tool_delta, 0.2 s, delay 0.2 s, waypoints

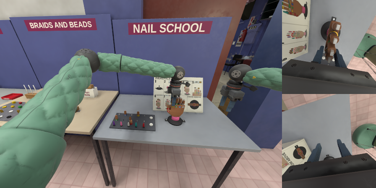R 512 340 519, 0 100 0, -11 0 -99, 53. L 221 364 607, 0 100 0, -9 0 -100, 34. Camera 521, 0 44 90, 100 0 0

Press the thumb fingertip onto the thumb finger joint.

R500500500500500500500 L482505446500499500500
